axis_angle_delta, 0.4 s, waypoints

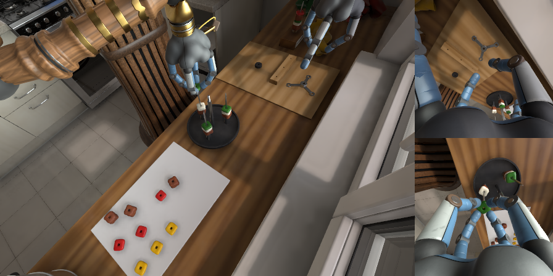R 493 -49 196, 0 0 -100, 73 -68 0, 26, tips 0 -23 178, 22 0 178, -1 23 178, -24 -1 178. L 675 367 198, 0 0 -100, 98 20 0, 36, tips 0 28 179, 146 0 157, 0 -28 179, -146 0 157. Camera 904 -294 637, -44 26 -86, 66 74 -11

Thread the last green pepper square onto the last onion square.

right position: -0.1 0.1 -1.1; gripper: 1.1; thumb: 0.0 0.6 -0.3; index: -0.8 -0.1 -0.4; middle: 0.1 -0.9 -0.5; ring: 1.0 0.1 -0.5
left gripper: 3.6; thumb: 0.0 0.0 0.0; index: 0.0 0.0 0.0; middle: 0.0 0.0 0.0; ring: 0.0 0.0 0.0
